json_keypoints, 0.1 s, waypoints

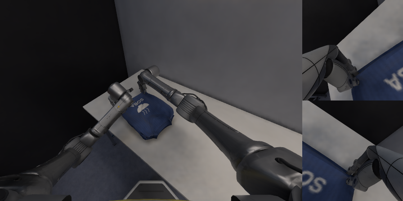R 787 68 70, -6 -6 -100, 71 69 -9, 0, tips 16 37 134, 26 52 135, 6 55 137, -11 52 131. L 628 232 69, -6 -6 -100, -71 -69 9, 2, tips 16 -34 134, 24 -52 135, 8 -54 137, -11 -52 131. Base. Head 0 46. Camera 137 1 645, 69 0 -72, 0 -100 0
{"right": {"points": [794.4, 75.0, 189.8, 779.4, 60.8, 71.2, 794.0, 74.9, 69.4], "thumb": [16.3, 37.1, 134.3], "index": [26.2, 52.2, 135.1], "middle": [5.7, 55.2, 137.2], "ring": [-11.5, 51.8, 131.1]}, "left": {"points": [635.9, 239.5, 188.8, 620.5, 224.7, 70.2, 636.2, 239.9, 68.3], "thumb": [15.9, -34.4, 134.4], "index": [24.4, -51.7, 134.9], "middle": [7.9, -53.6, 136.7], "ring": [-11.4, -51.6, 131.5]}, "base": [0.0, 0.0, 0.000], "head": [0.002, 0.804]}

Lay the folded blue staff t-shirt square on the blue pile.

{"right": {"points": [797.6, 78.3, 184.5, 782.3, 63.8, 65.9, 797.2, 78.3, 64.0], "thumb": [20.3, 67.1, 121.4], "index": [20.1, 36.2, 127.4], "middle": [5.4, 42.3, 130.5], "ring": [-11.4, 51.8, 131.7]}, "left": {"points": [639.1, 244.0, 183.5, 624.5, 229.7, 64.8, 639.0, 243.8, 63.0], "thumb": [19.8, -64.6, 122.3], "index": [20.3, -35.7, 127.0], "middle": [5.1, -42.2, 130.1], "ring": [-11.3, -51.1, 131.3]}, "base": [0.8, 0.8, 0.000], "head": [0.014, 0.806]}
